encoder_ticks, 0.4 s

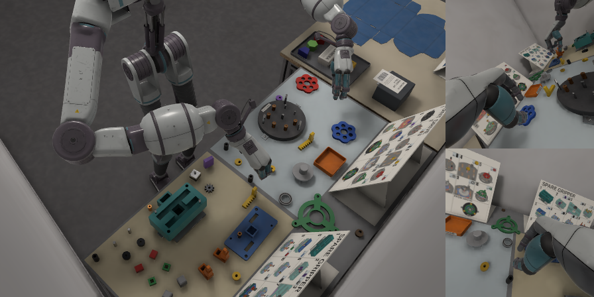R joints 63 45 -76 117 27 -73 85, 631 -70 972, 7 20 -98, 99 -12 4, 9, tips 21 37 154, 23 79 155, 9 55 93. L joints -4 61 -1 107 106 -34 -53, 570 389 969, 35 -32 -88, -66 58 -48, 30, tips 21 -33 153, 30 -83 155, 6 -83 155. Torso joints 569. Base. Camera 1111 -699 2249, -41 38 -83, 65 76 3
2763,2555,1187,3379,2360,1220,3018,9,21,37,154,23,79,155,9,55,93,2006,2746,2038,3269,3254,1666,1447,30,21,-33,153,30,-83,155,6,-83,155,569,0,0,2048

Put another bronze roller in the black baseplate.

2796,2612,1181,3319,2416,1278,2923,13,21,35,154,23,82,155,9,54,92,2006,2746,2037,3269,3254,1666,1448,30,21,-32,153,30,-84,155,6,-83,155,569,0,0,2048
